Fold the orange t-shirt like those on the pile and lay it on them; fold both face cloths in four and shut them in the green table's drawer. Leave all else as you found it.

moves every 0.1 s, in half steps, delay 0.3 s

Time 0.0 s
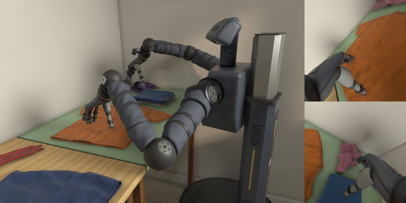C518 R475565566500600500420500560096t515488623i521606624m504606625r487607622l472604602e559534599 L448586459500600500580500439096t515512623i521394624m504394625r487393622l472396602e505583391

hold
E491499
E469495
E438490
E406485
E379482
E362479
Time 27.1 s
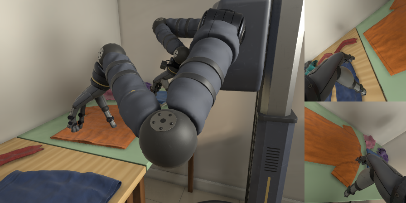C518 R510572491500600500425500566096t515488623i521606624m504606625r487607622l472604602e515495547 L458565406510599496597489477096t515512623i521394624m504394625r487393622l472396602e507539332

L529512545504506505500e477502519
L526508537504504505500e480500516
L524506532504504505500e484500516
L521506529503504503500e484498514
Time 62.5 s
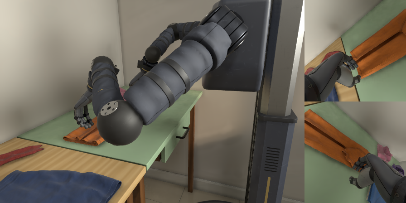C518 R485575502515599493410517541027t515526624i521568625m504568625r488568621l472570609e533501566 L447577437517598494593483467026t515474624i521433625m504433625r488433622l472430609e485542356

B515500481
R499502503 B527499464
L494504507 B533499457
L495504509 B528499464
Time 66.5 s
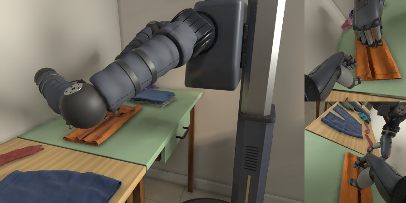C518 R456578458501600500436500423036t515522624i521572625m504573625r488573621l472575609e505498545 L423580446500600500497500400036t515478624i521428625m504428625r488427622l472425609e467533358

R470526439498468501500e490592440 L493518504500528500500
R472524445501470502500e497584435 L495518503500526500500
R485514465501480502500 L496510502
R496504488 L500502500500504500500
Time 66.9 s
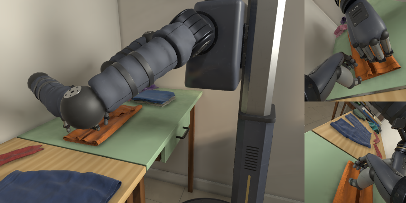C518 R449583444501600500457500410036t515522624i521572625m504573625r488573621l472575609e500510532 L421584446500600500476500403036t515478624i521428625m504428625r488427622l472425609e464536364

hold
hold
hold
hold
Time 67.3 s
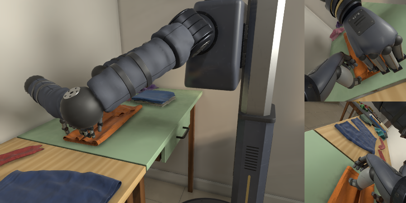C518 R447586437500600500468500405036t515522624i521572625m504573625r488573621l472575609e500521522 L421586447500600500467501406036t515478624i521428625m504428625r488427622l472425609e463537367

L499500498
L499500498
hold
hold
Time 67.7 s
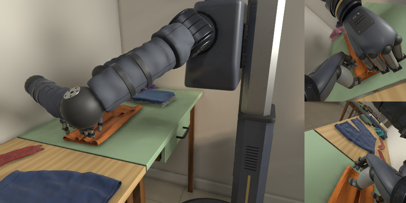C518 R447586438500600500468500405036t515522624i521572625m504573625r488573621l472575609e500521523 L421586447500600500467500405036t515478624i521428625m504428625r488427622l472425609e463537367

R501510502 L501510502
R500520504e507524501 L503520505
R501526506e510530502 L502524508
R501522506e509528500 L502522508
R502516504e508524498 L503516505
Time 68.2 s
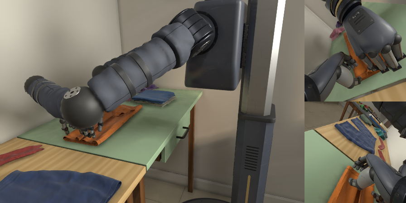C518 R447586438500600500468500405036t515522624i521572625m504573625r488573621l472575609e500522523 L421586447500600500468500405036t515478624i521428625m504428625r488427622l472425609e463537367

R501512502e505518497 L501512502
R500508500e505516497 L500510500
R500510500e505518497 L502510499
R500508500 L502508499
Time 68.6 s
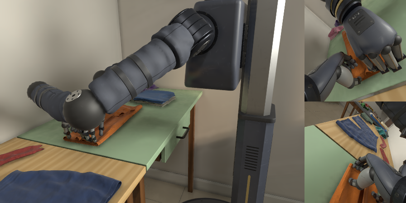C518 R447591439500600500468500405036t515522624i521572625m504573625r488573621l472575609e502528523 L421591448500600500467500405036t515478624i521428625m504428625r488427622l472425609e463539369

R502508499 L500508500
R500508500 L500508500t500500501
R500508500m499500501 Li500499501
Rt499500500
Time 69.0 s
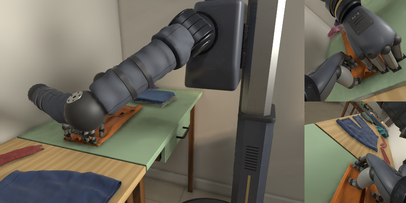C518 R447593439500600500468500405036t515521624i521572625m504573625r488573621l472575609e503531522 L421593448500600501468501405036t515479624i521428625m504428625r488427622l472425609e463540369

Lm499499500
Rt500504500i500497500m500496500r500497500l500495500 Lt500495500i500504500m500503500r500505500l500504500
R500508504t500505500m500495500r500496500 L501508502t500494500i500506500m500504500r500506500
R501508506i500496500r500496500l500495500 L502508504i500506500r500506500l500505500
R502508508t500505500i500497500m500496500r500496500l500495500 L503508505t500494500i500506500m500504501r500506500l500505500
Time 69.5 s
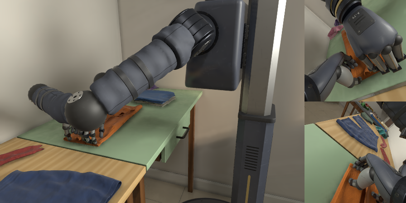C518 R447593439500600500468500405036t515521624i521572625m504572625r488573621l472575609e503531522 L421593448500600501468501405035t515479625i521429626m504428625r488427622l472425609e463540369

R502508508t500504500i500497500m500496500r500496500l500495500 L503508505t500494500i500506500m500504501r500506500l500505500
R502508508t500504500i500497500m500496500r500496500l500495500 L503508505i500507499m500505500r500506500l500505500
R502508508t500504500i501497500m500496500r500496500l500495500 L503508505t500494500i500507500m500506500r500506499l500505500
R502508508t500504500i501497500m500496500r500496500l500495500 L502508504t500494500i500506500m500505500r500506499l500506500
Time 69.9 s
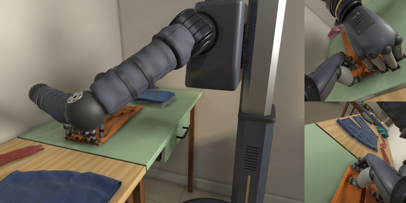C518 R447593440500600500468500405028t515525624i521568625m504567625r488569621l472569609e503531523 L421593449500600501468501405025t515473625i521434626m504433625r488434622l472431609e463540370

R502508508t500504500i500497500m500496500r500496500l501495500 L502508504t500494500i500506500m500505500r500506500l500506500
R502508508t500504500m500496500r500496500l501495500 L503508505t501493499i500507499m500505500r500505500l500506500
R502508508t500504500i500497500m500496500r500496500l500495500 L503508505t501492499i500508499m500506500r500505500l500506500
R502508508t500504500m500496500r500496500l500495500 L501508506t501496499i500507499m500506500r500505500l500506500
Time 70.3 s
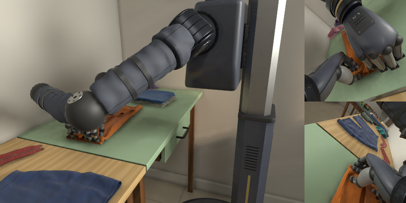C518 R448593441500600500468500405019t515530624i521564625m504563625r488564621l472562609e503531524 L422593450500600501468501405013t514468625i521441626m504439626r487441621l472437609e463541370

R502508508t500504500m500496500r500496500l500495500 L502508504i500507499m500506500r500505500l500506500
Rt500504500i500497500m500496500r500496500l500495500 L501508502t500498499i500507498m500506499r500505500l500506500
R500508504t500504500i500497501m500495500r500496500l500495500 Lm500506499r500504500
R500508504t500505500m500495500r500496500l500496500 Lt500494498i500502499m500502499
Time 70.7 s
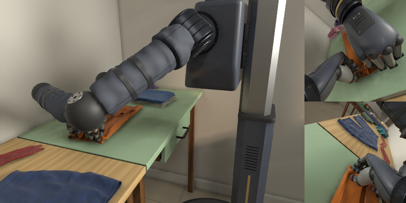C518 R448593442500600500468500405010t515534624i521561625m504559625r488559621l472556609e504532525 L422593451500600501468501405005t515466625i521447626m504445626r487447622l472445610e463541371

Rt500506500i500495500m500494500r500496500 Lt502478493i499509496m500504497
Rt500507499i500493499m500499499r500495500 Lt504463484i497518492m501508495
Rt500503499i500493499r500495500 Lt506455475i497524487m501512493
Ri500492500r500495500
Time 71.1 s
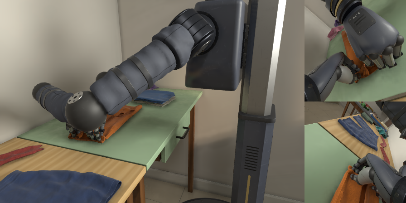C518 R448593442499600500468500405007t515536625i521559626m504556626r488554621l472550609e504531526 L422593452500600501467501405004t515468625i522450626m504449626r487452622l472451610e463541371

Rt501514496i500494498m501495499r500498500l500501500 Lt506456475i496525487
Rt503530488i499486494m501491497
Rt506544477i498479489m501487494
Rt507546473i498477488m501486493
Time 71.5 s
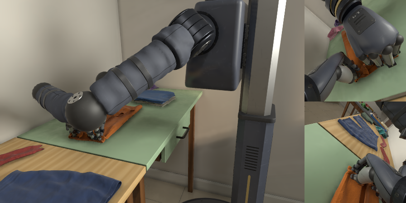C518 R448593442499600500468500405006t514535626i521556626m504556625r487550622l472549609e504531526 L422593452500600501468501405000t515464625i521449626m504449625r487453622l472451610e463541371

R499508503
R500498504r500498499 L500496500
R500484504i499476488 L501482502
R503474505 L500472504498500501500
R503468505i499476488 L501466506
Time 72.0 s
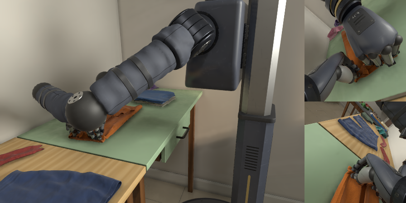C518 R448593443500600500468500405002t515538625i521556626m505555626r487550623l472550609e504531526 L422593452500600501467501405000t515464625i521449626m503449625r487453622l472451610e463541371

R504464509t507545474 L504464509
R506462513 L506462513
R506462517 L506462517
R506462517m500485492l500499500 L506462517
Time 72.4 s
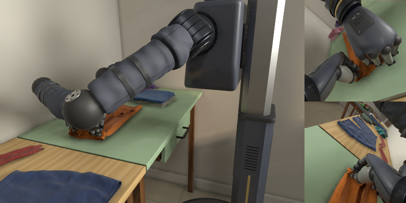C518 R448588444500600500468500405002t515538625i520556626m505555626r487549622l472550609e503529528 L423588453500600500467500405000t515463625i521448626m503449625r487453622l472451610e462539371

R508462516e503476523 L506462517
R508464516e501474520 L505464515
R504478509 L505478511
L502492504
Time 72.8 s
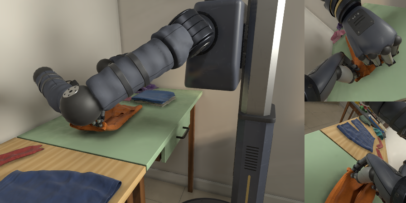C518 R450579447500600500467500405002t515539625i521556626m506556626r487549622l472550609e504525533 L424579456500600500467500405000t515463625i521448626m503449625r487453622l472451610e460537372

R500500500
hold
hold
R508484516 L506484517
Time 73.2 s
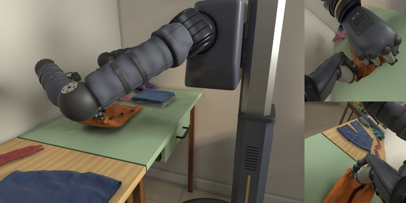C518 R451574449500600500468500405002t516539625i521556626m509556626r487549622l472549609e504521536 L425574458500600500467500405000t515463625i521448626m503449625r487453622l472451610e459536373

R514468533 L512468534
R516460541 L516460541
R516460541 L516460541
R513462540 L515462539
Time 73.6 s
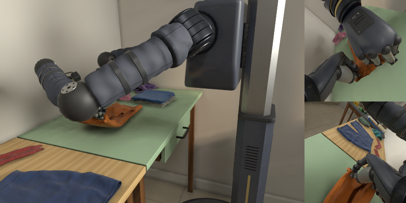C518 R451573450500600500468500405002t516539625i521556626m509556626r487549622l472549609e504521537 L425573459500600500468500405000t515463625i521448626m503449625r487453622l472451610e459535374

R513466540 L515464539
R517472547 L516472546
R521480555e527484545 L521480555
R522482558 L520482559e486492543
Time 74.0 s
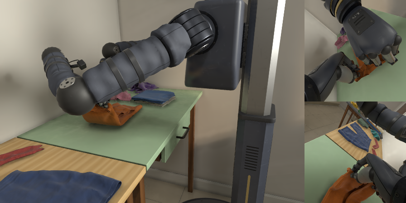C518 R454564459500600500467500405002t516539625i521556626m509556626r487549622l472549609e508517546 L428565468500600500467500405000t515463625i521448626m503449625r487453622l472451610e455534380

R521482556 L520484557
R521484556 L521484555
R521488556 L521486556
R520496557496500500500 L522494558496500502500
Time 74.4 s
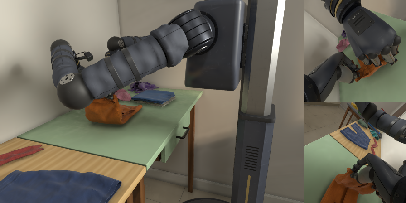C518 R458559471500600500467500405002t516539625i521556626m509556626r487549622l472549609e514514556 L433559479500600499467499405000t515463625i521448626m503449625r487453622l472451610e452532389

R521506559490500503500 L521506559491500504500
R521514561488500504500 L520512559489500505500
R522514558488500504500 L520512559488500504500
R521514556488500504500e557516534 L522512558488500504500
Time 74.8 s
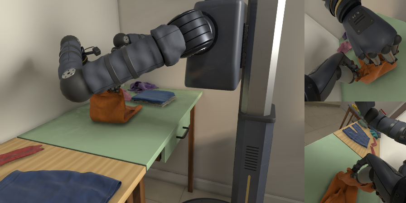C518 R463557483499600499468499405002t516539625i521556626m509556626r487549622l472549609e522514565 L437557492500600498467498405000t515463625i521448626m503449625r487453622l472451610e450531400

R521514556488500504500 L521516556489500505500
R520524553488500504500 L520524553489500505500
R519534547486500503500 L519532547487500506500
R516538546486500503500 L517536543487500504500
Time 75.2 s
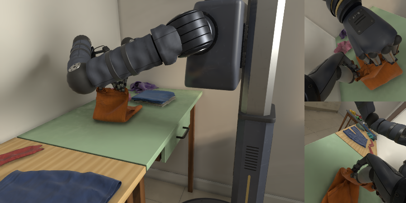C518 R467560496496599490468489406002t516539625i521556626m509556626r487549622l472549609e536519574 L441560505497599489468489406000t515463624i521448626m503449625r487453622l472451610e450530414

R516538546487500504500 L515538544487500504500
R517538543487500504500 L518538545487500506500
R516540541487500504500 L519538542486500507500
R515540535487500504500 L512538534487500504500
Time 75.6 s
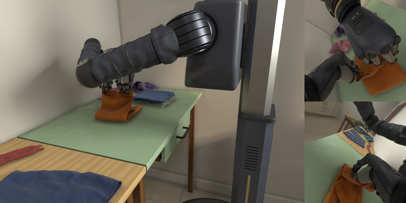C518 R471566506493598479468478408002t516539625i521556626m509556627r487549622l472549609e548525578 L445566515493598479468478408000t515463624i521448626m503449625r487453622l472451610e453529428

R512538528488500504500 L509538527488500504500m502513494e521492546
R509538522488500504500 L509538522489500505500e518486540
R508538521489500505500 L509536522489500505500e520484539
R509538522489500505500e518520496 L509538522491500504500t506457475i497527486e522486545
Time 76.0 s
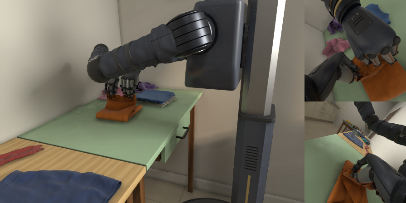C518 R475575515490595469469468411002t516540625i521557626m509557627r487549622l472549609e558531579 L449575524490595469469467411000t515463624i521448626m503449625r487453622l472451610e458528441

R508534521488500504500e513516496 L508534521491500504500e526486543
R506522513 L505520511m503512493e515490526
L502506504498500501500
R499500498
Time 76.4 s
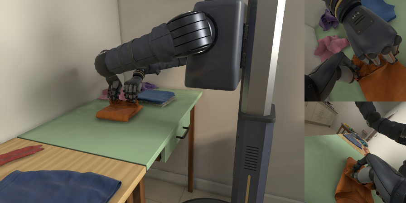C518 R476583520486591461470459414002t516540625i521557626m509557627r487549622l472549609e562537578 L451583528487591461470459414000t515463624i521448626m502450625r487453622l472451610e463525450

hold
hold
R499500498506500499500t505543475i498475488m496484492l500501500 L499500498505500497500t505459477
R500498496510500497500t503529485i499485493m496491495r500506501l498507501 L498500496512500496500t503471487i498516493m503504497r499493501l498494501e479502477
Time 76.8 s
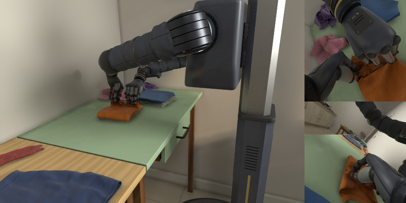C518 R477586521486590459471456415002t516540625i521557626m509557627r487549622l472549609e563538577 L451586530486590458471456415000t515462624i521448626m502450625r487453622l472451610e465523454

R499498494513500496500t500500497i500506499m496509499r500514501l498518502 L497500495513500496500t500499498i500494499m502487500r499483501l498484501
R497498495515500495500t500480499i500517499m499515498r499524501l500524500 L497498495513500496500t500520500i501479500m501478500r499471501l499474500
R498496492519500493500t500475500i499519499m499514498r500522499 L498498492519500493500t501524501i503478500m501476500r500480500l501480499e475510454
R497496490524500490500t500475501i499516500m500514499r501514499 L499496489526500489500t500523501i502479499m501483500r502491499
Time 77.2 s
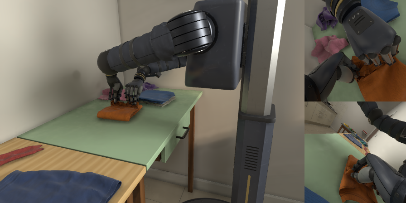C518 R477586521487592462470460413002t515540625i521557626m505557627r487550622l472551609e563537578 L451586530487592462470460413000t515462624i520448626m502450625r487452622l472450610e463524451

R496494487529500490500t500489500i500506500m500507500r501506499l501507499 L497496486529500490500t500509500i501491499m501493500r501495499l502493499
R496494487529500490500t500498500 L497496486529500490500t500501500i500498499r501496499
R498496487529500490500i500499500 L498496487529500490500
R498498487529500490500i500499500 L498498487529500490500
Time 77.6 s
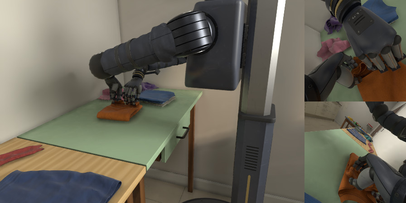C518 R477585520492597476469475409041t515519624i521576625m504573625r487575622l471574610e559533579 L451585529492597476468475409042t515482625i521425626m504425625r487427623l471426610e458526441

R497498490527500491500 L496500488526500489500
R498498492525500492500 L497500490526500489500
R500500491525500492500e462476492 L500502491525500492500
R500502491525500492500 L501504493525500492500
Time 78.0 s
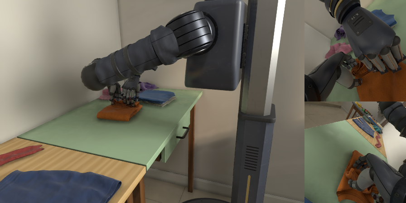C518 R476585518499600498467498405045t515517624i521577625m504577625r487576622l472579609e551527579 L451585527499600498467498405045t515483625i521423625m504423625r488423622l473421609e455533428

R500502491525500492500 L501504493524500490500
R500502491522500491500 L500504491522500491500
R500504496513500496500 L500506496513500496500
R501504502 L501506502
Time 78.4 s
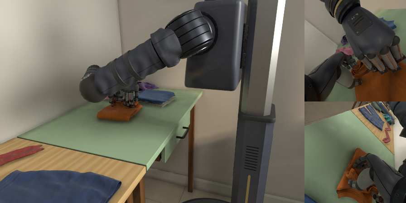C518 R476585517506598517468518407045t515517624i521577625m504577625r487576622l472579609e543523577 L451585526506598517468518407045t515483625i521423625m504423625r488423622l473421609e456540419

R507504514 L506504517
R511502526 L511502526
R511502530 L511500530e502492526
R510500529 L510500529e503492528
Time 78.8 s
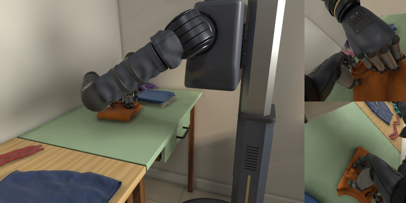C518 R476586516509596528469529410045t515517624i521577625m504577625r487576622l472579609e538521574 L451586525509596528469529410045t515483625i521423625m504423625r488423622l473421609e458545415

R510500529 L510500529e504496527
R510500529 L512500530e507498528
R511502530 L511502530e507498528
R511502530 L511502530
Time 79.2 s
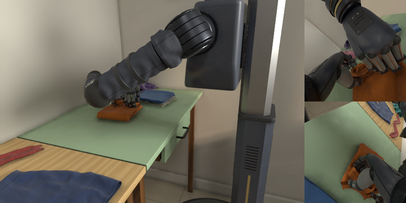C518 R479586523509596528469529410045t515517624i521577625m504577625r487577622l472579609e543521577 L453586531509596527469529409045t515483625i521423625m504423625r488423622l473421609e459544421

R511504530 L510502529
R511502530 L510502529
R511502530 L511502530
R512498528 L510498529
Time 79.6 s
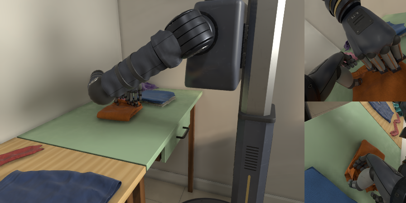C518 R481586529509596528469529410045t515517624i521577625m504577625r487577622l472579609e547520579 L455587538510596527469529409045t515483625i521423625m504423625r488423622l473421609e460544428

R516476519496504500500 L504474521496500502500
R520450508492508502500 L498448510493500504500
R521436503491512504500e539470516 L497434504491500504500
R521438501491512504500 L497438504488500504500
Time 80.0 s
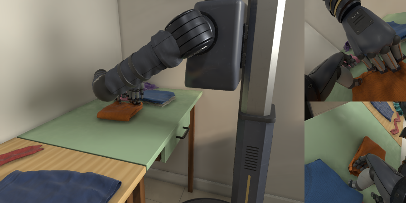C518 R483587536509596527468529410045t515517624i521577625m504577625r487576622l472579609e552520581 L457587544510596527469529409045t515483625i521423625m504423625r488423622l473421609e463543434

R512462501 L499460503
R503488501497502499500
hold
hold
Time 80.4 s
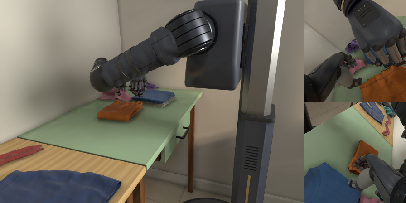C518 R488574537508598520461522411045t515517624i521577625m504577625r487576622l472579609e560514584 L457575546507598520468522408045t515483625i521423625m504423625r488423622l473421609e459534437

L500500500
hold
R504496504498508501500 L498498487502500499500t500493500i500504500m500505500r500505500l500505500
R510486511497524504500 L494498461505500497500
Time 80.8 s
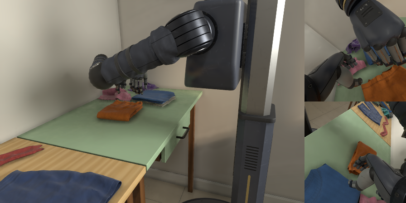C518 R488573537509598519460521411045t515517624i521577625m504577625r487576622l472579609e561514585 L457573546507598520468521408045t515483625i521423625m504423625r488423622l473421609e459533438

R516476514496534504500 L491496442508500498500i500504500m500505500r500505500l500505500e479514430
R519472515496536504500 L493494436510500497500i500504500m500504500r500504500l500504500
R519472515496536504500 L492494439509500496500t500496499i500501500m500501500
R517474516496536504500 L490498440507500496500t501488497i500505499m500503499
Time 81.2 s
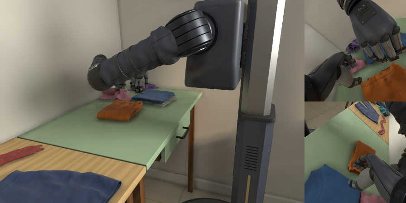C518 R489572538509598517453520414045t515517624i521577625m504577625r487576622l472579609e564513585 L456573542508597521468523408037t515478625i521426625m504427625r488426622l472425609e458535433

R516476519496536504500 L490496440507500496500t500497499i500501500m500501500
R518476518496536504500 L492496439509500496500t500493499i500503500m500503500
R519476515496536504500 L491496437510500497500t499507502i500500501m500500501
R519474515496536504500 L492496439508500498500t499506501
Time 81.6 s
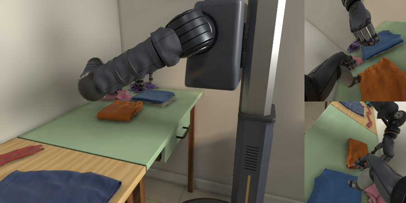C518 R493566541510599511430515430045t515517624i521577625m504577625r487576622l472579609e575510587 L454572529509596528469529410028t515473624i521429625m504430625r488430622l472428609e455538417

R516476514496536504500 L492500444507502496500m500499500e504506440
R513480513497536504500 L496506451509502496500
R513482512500536504500 L497512454511500495500
R513482512500536504500 L498514456511500495500
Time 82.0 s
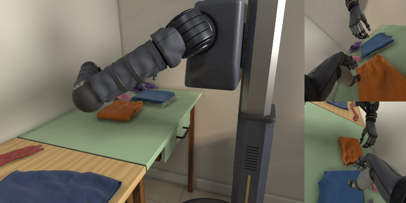C518 R497560545508600505413510451045t515517624i521577625m504577625r487576622l472579609e586508587 L452571516511593534470536412027t515473624i521431625m504431626r488430622l472428609e455542402

R512482510500536504500 L496512457512500496500
R510482511500536504500 L496512457512500496500
R510482511500536504500 L498514456511500495500
R513482512500536504500 L498512456511500495500
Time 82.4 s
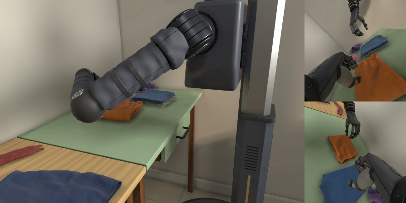C518 R500556547505600502403506477045t515517624i521577625m504577625r487576622l472579609e593506586 L452573506514590541471544415030t515476624i521431626m504431625r488430622l472428609e458545391

R515482513500536504500 L499512458510500497500
R515482513500538504500 L501512457510500497500
R513484512499530503500 L502514468508500498500
R506488508498518501500 L502518486504500498500
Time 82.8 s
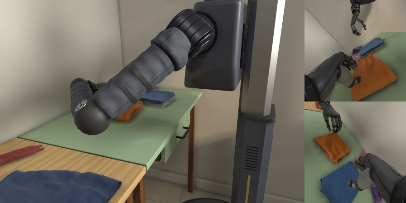C518 R501552549502600501400502504045t515517624i521577625m504577625r487576622l472579609e597505585 L451575496517585549473552419030t515476624i521431626m504431625r488430622l472428609e464549381

R504492507498510501500 L501522497
R501494506500508500500 L501524502
R501494506500506500500 L501524502e502502504
R503494505500506500500 L501522502
